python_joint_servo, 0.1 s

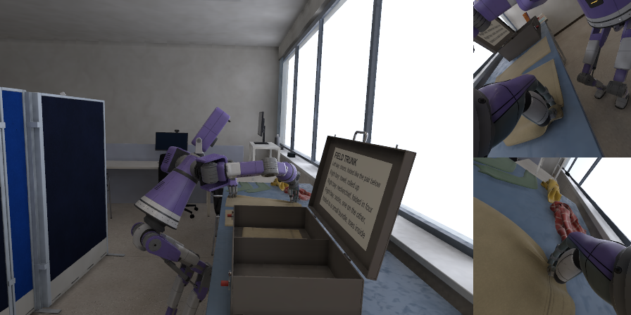R joints -43 142 59 66 122 -36 -22, 692 -213 15, 1 0 -100, 81 58 1, 0, tips 16 45 120, 21 59 124, 4 60 123, -12 60 122. L joints 101 49 -65 108 108 -81 -60, 433 110 14, 0 0 -100, 41 91 0, 0, tips 15 -45 120, 20 -60 123, 4 -60 123, -12 -61 122. Torso joints 283. Base. Camera -756 -1610 543, 58 81 -12, 82 -58 3
right.servo_j([-0.755, 2.472, 1.026, 1.154, 2.135, -0.632, -0.382])
right.gripper.move(0.000)
right.move_thumb(0.016, 0.045, 0.120)
right.move_index(0.021, 0.059, 0.124)
right.move_middle(0.004, 0.060, 0.123)
right.move_ring(-0.012, 0.060, 0.122)
left.servo_j([1.756, 0.859, -1.143, 1.880, 1.888, -1.413, -1.053])
left.gripper.move(0.000)
left.move_thumb(0.015, -0.045, 0.120)
left.move_index(0.020, -0.060, 0.123)
left.move_middle(0.004, -0.060, 0.123)
left.move_ring(-0.012, -0.061, 0.122)
torso.move(0.283)
base.move(0.000, 0.000, 0.000)

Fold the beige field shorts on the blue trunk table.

right.servo_j([-0.758, 2.465, 1.021, 1.161, 2.132, -0.630, -0.382])
right.move_thumb(0.019, 0.067, 0.108)
right.move_index(0.020, 0.042, 0.117)
right.move_middle(0.004, 0.053, 0.121)
right.move_ring(-0.012, 0.058, 0.122)
left.servo_j([1.752, 0.852, -1.147, 1.882, 1.880, -1.407, -1.047])
left.move_thumb(0.019, -0.068, 0.108)
left.move_index(0.020, -0.043, 0.117)
left.move_middle(0.005, -0.053, 0.121)
left.move_ring(-0.012, -0.059, 0.122)
